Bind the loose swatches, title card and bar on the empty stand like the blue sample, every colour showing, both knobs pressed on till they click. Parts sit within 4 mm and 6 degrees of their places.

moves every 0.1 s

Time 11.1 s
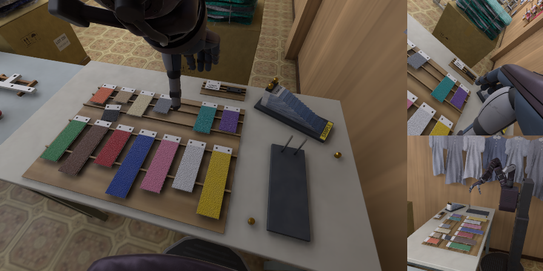C554 R493547313500600500526500597081t513490603i518589604m503590605r489590602l476588586e547481266 E515554

R499500500
R499498500
R499493500e500493500
R500486500e500486500
R500479500e500479500
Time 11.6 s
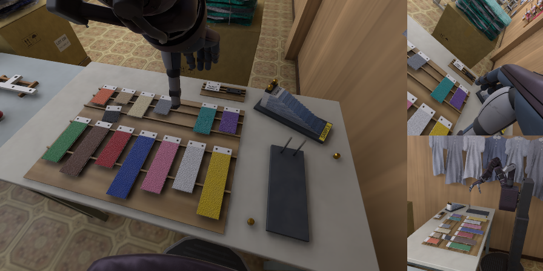C554 R493546313500600500526500597081t513490603i518589604m503590605r489590602l476588586e547481266 E515554

R499474499e501477499
R499472499e501477499
R499475500e500477499
R500478500e500478500
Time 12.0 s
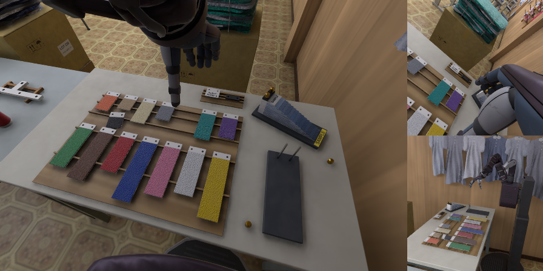C554 R493545313500600500526500597081t513490603i518589604m503590605r489590602l476588586e547481265 E515554

R499478500e500478500
R499478500e500478500
R499478500e500478500
R499478500e500478500
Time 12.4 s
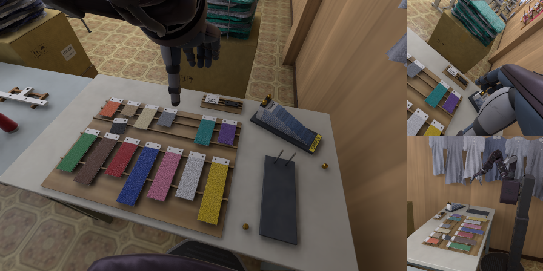C554 R493545313500600500526500597081t513490603i518589604m503590605r489590602l476588586e547481265 E515554

R499479500e500478501
R500478500e500477500
R500478500e500477500
R499478500e500477500
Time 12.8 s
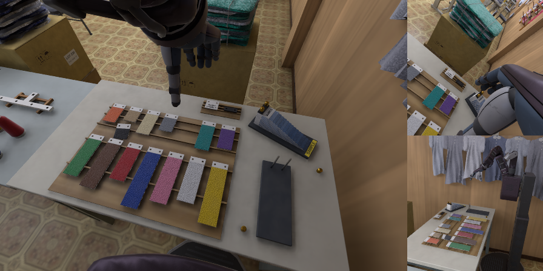C554 R493545313500600500526500597081t513490603i518589604m503590605r489590602l476588586e547481265 E515554

R499481500e499478501
R499487500e499481502
R499494500
hold
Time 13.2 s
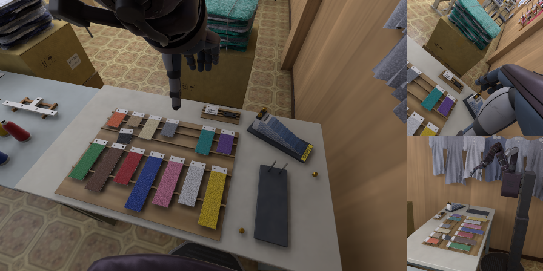C554 R493547314500600500526500597081t513490603i518589604m503590605r489590602l476588586e547481266 E515554

hold
hold
hold
hold
B500503502
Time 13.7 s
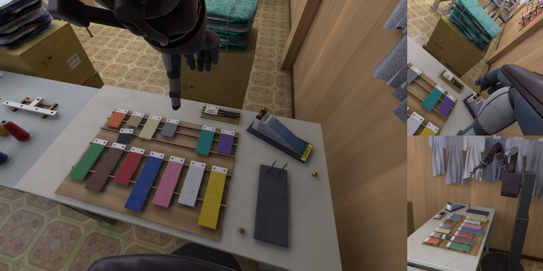C554 R492547314500600500526500597081t513490603i518589604m503590605r489590602l476588586e547481266 E515554

B502513507
R498500500 B503527514
B505541522
B505551527
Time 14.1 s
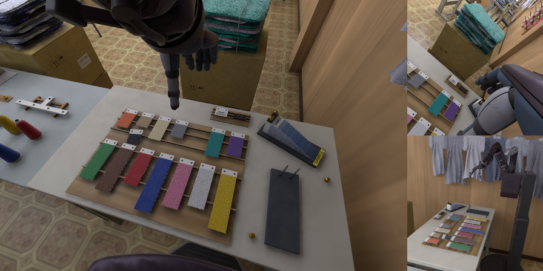C553 R492547314499600500526500597081t513490603i518589604m503590605r489590602l476588586e544482267 E515554

B506558530
B506560532
B506557531
B505553529
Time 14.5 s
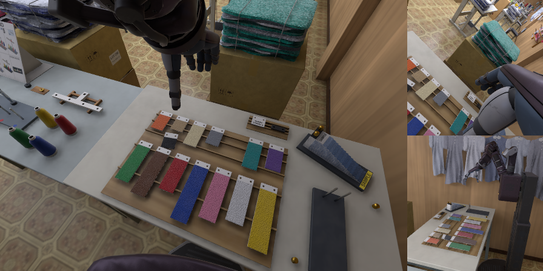C554 R493547313500600500526500597081t513490603i518589604m503590605r489590602l476588586e547481265 E515554

B504544524
B504532517
B502518509
hold
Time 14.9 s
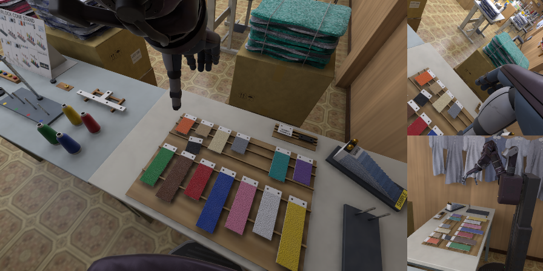C554 R493547313501600500526500597081t513490603i518589604m503590605r489590602l476588586e549481265 E515554

hold
hold
hold
hold
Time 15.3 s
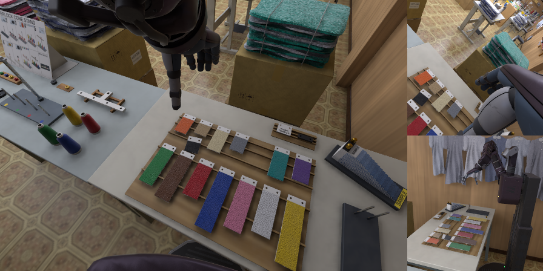C554 R492547313500600500526500597081t513490603i518589604m503590605r489590602l476588586e546481266 E515554

hold
hold
hold
hold
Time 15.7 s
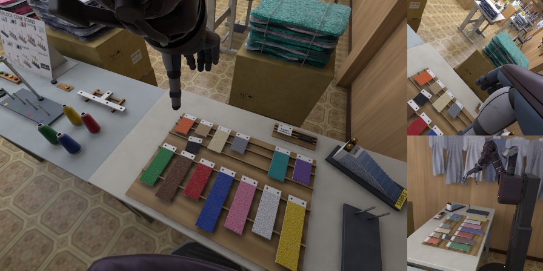C554 R493547313500600500526500597081t513490603i518589604m503590605r489590602l476588586e547481266 E515554

R497504498497502503500
R494509495493504509500
R490516491487508517500e510507509
R487520486482513524500e514509512
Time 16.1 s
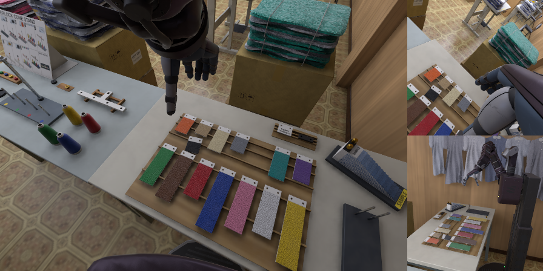C554 R490550311488599491531512594081t513490603i518589604m503590605r489590602l476588586e549483268 E515554

R482521482476518530500e518514516
R477519480470524535500e523519520
R473514481463532539500e526525523
R471506486457539542500e529530524
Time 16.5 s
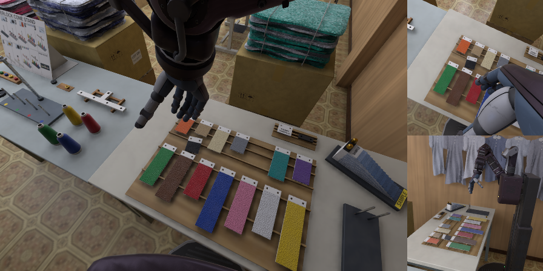C554 R480557303440574469540562568081t513490603i518589604m503590605r489590602l476588586e557490275 E515554

R472498496451546543500e532535524
R477494509445552542500e533540524
R487494524440558539500e534545522
R499501539434562535500e534548518
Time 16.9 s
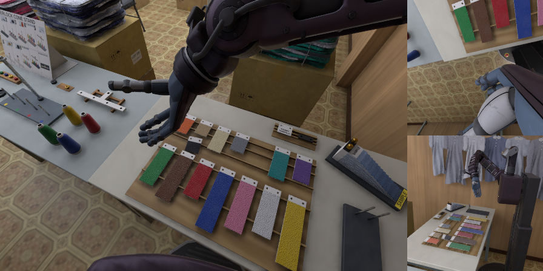C554 R470553306401510498510598484081t513490603i518589604m503590605r489590602l476588586e569504284 E515554

R513513549430564531500e533551514
R527532554427564526500e532553510
R539551549427562522500
R547568538427561518500
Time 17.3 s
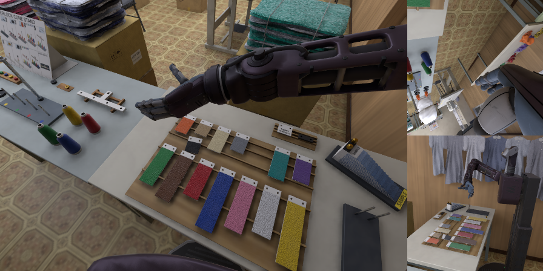C554 R480564329432513572437540433081t513490603i518589604m503590605r489590602l476588586e581524289 E515554

R551580521429558513500e525547496
R551586502431554509500e522545493
R547585484436548505500e519542491
R540577471443542502500e516537490
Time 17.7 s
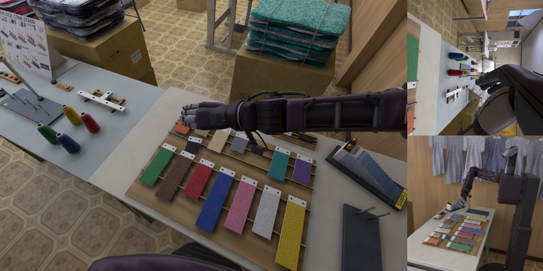C554 R501598332481577561402485488081t513490603i518589604m503590605r489590602l476588586e590542287 E515554

R534565464451535499500e513529490
R526551463459528498500e510522491
R519537466468522498500e507518492
R512525474477515498500e505513494
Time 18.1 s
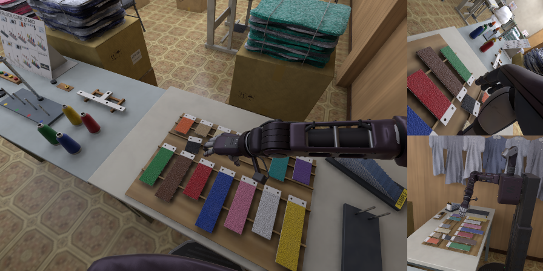C554 R513621316498599511407494536081t513490603i518589604m503590605r489590602l476588586e594553283 E515554

R506513484487508498500e502507497
R502505494e500500500
Re500500500
hold
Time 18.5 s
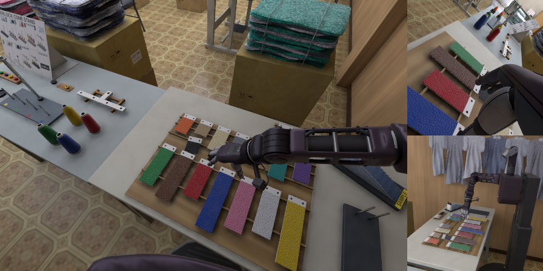C554 R516624312500600500410500543081t513490603i518589604m503590605r489590602l476588586e595554282 E515554

hold
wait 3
R498499499
hold
hold
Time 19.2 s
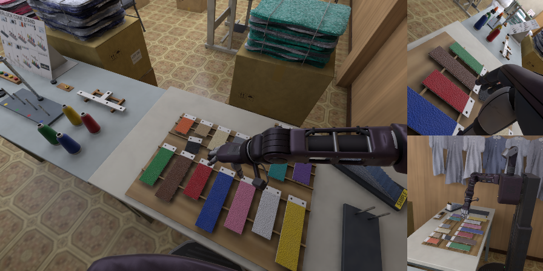C554 R515624312500600500410500543081t513490603i518589604m503590605r489590602l476588586e595555282 E515554

R498500500
hold
Rt500501500i500499500m500499500r500499500l500499500
R499506499t500505501i500495501m500495500r500495500l500497502
R499515499t500504501
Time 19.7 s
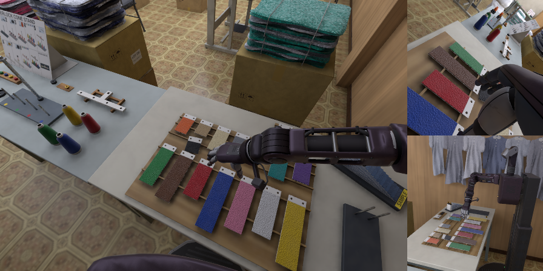C554 R515625312500600500410500543081t513491604i518587605m503588605r490588602l476587586e594555282 E515554

R499529499t500506501m500499500
R499540500t500501500m500498500r500499500l500498501
R499548500
R499550500500501500500t500499500
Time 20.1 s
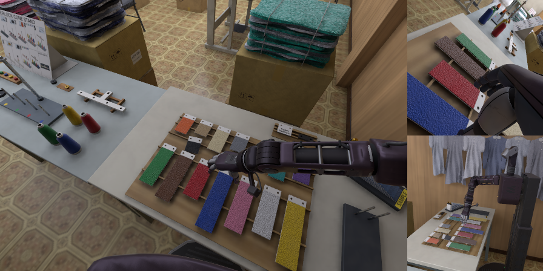C554 R515639312500600500410500543077t513495604i518584605m503585605r490585602l476584588e592566282 E515554

R499544499
R499533499
R499519499
R499508500
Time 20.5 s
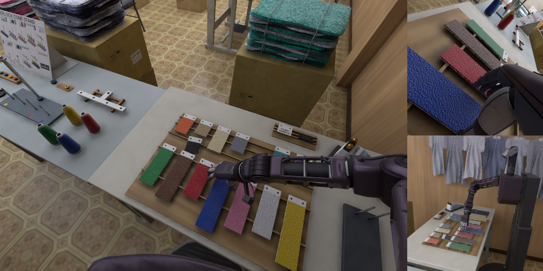C554 R515653312500600500410500544077t513495604i518584605m503584605r490585602l476584588e589575281 E515554

R499502500
hold
hold
R499506499t500507500i500492500m500493500r500493500l500497501
R499512499t500512500i500488500m500488500r500488500l501493503
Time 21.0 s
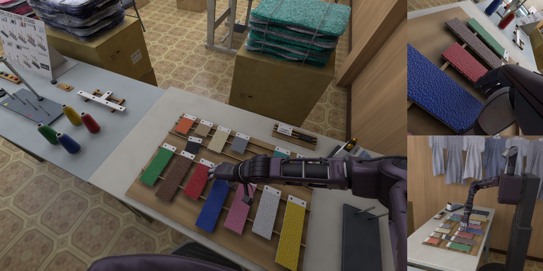C554 R515655312500600500410500544074t513496605i518582605m503583605r490583602l476583588e589576281 E515554

R499510500t500511500i500488500m500488500r500488500
Rt500502500i500499500m500499500r500494500l500493503
R500501500t500507500i500497500m500498500r500494500l500492501
Rt500513500i500495500m500497500r500496500
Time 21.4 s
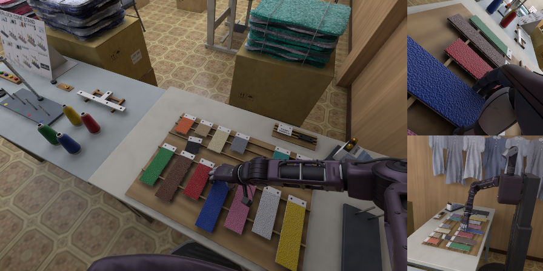C554 R515657312500600500410500544058t513504605i518574605m503574605r490573602l477574592e588578281 E515554

Ri500494500r500498500
Rt500513499i500494500l500499500
Rt500512499m500497499
hold
Ri500493500
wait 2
R499491499e501490504
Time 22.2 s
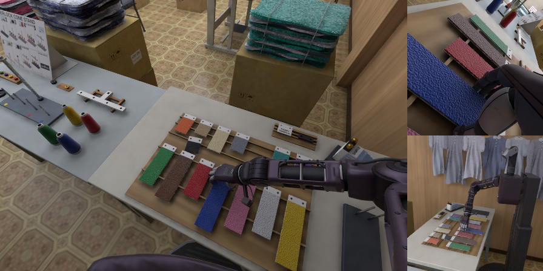C554 R515657312500600500410500544054t513506605i518572605m503573605r489573602l477570592e588578281 E515554

R499480499e504484504
R499467500e508477503
R499457500e510473502
R499451500
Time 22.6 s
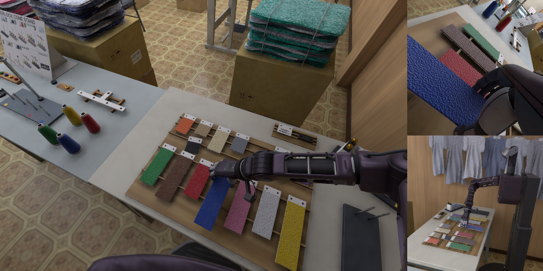C554 R515646312500600500410500544054t513506605i518572605m503573605r489573602l477570592e591570282 E515554

R499450499
R498451499
R498453500
R499462500
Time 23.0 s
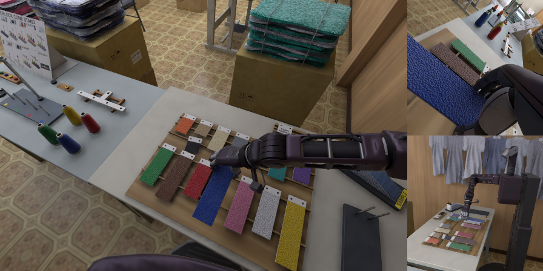C554 R515627312500600500410500544054t513506605i518572605m503573605r489573602l477570592e594557282 E515554

R499473499
R499486499
hold
R499499500
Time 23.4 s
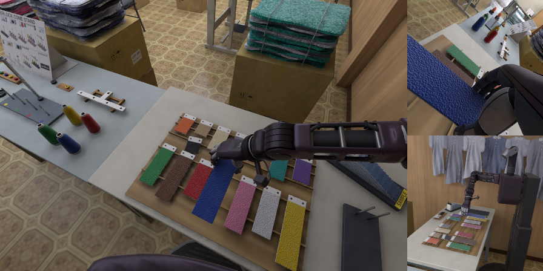C554 R515619312500600500410500544054t513506605i518572605m503573605r489573602l477570592e595552282 E515554

R499500500500499500500
hold
hold
hold
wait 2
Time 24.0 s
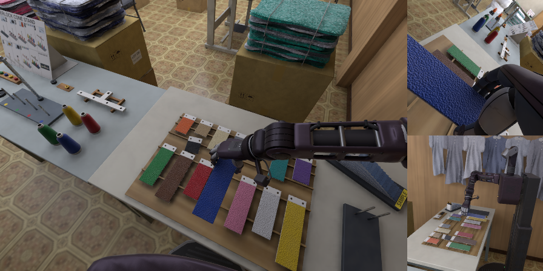C554 R515619312500600500410500543054t513506605i518572605m503573605r489573602l477570592e595551282 E515554

R499499500500501500500e501506498
R500499500e503513495
R503500501500502500500e507520490
R507501501500503500500e508526486
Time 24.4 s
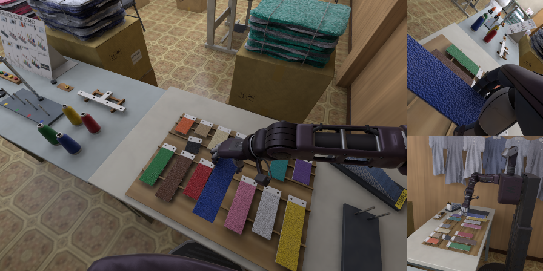C554 R516619312500600500411500545054t513506605i518572605m503573605r489573602l477570592e597556280 E515554

R514502501500504500500e512532478
R523504500500504500500e515534470
R533506497500505500500e518532461
R542509494500506500500e519529453
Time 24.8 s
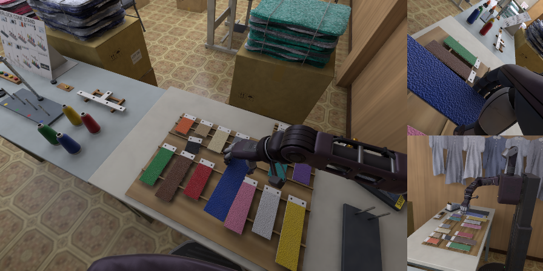C554 R527621312499600500414499551054t513506605i518572605m503573605r489573602l477570592e602568269 E515554

R549510490500505499500e519526446
R555511485500504499500e518519441
R557510481500504499500e516509441
R557508477e514500441
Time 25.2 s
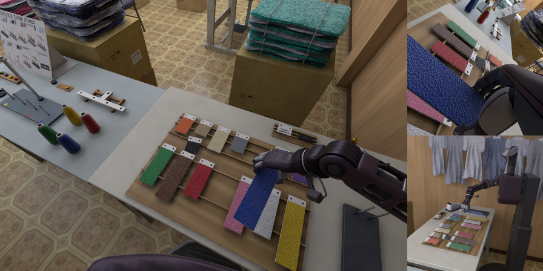C554 R549625306500600500417500556054t513506605i518572605m503573605r489573602l477570592e609576246 E515554

R555505475500501500500e511493445
R552502474500499500500e509487451
R549498475500498500500e507482458
R544495476500496499500e505480466
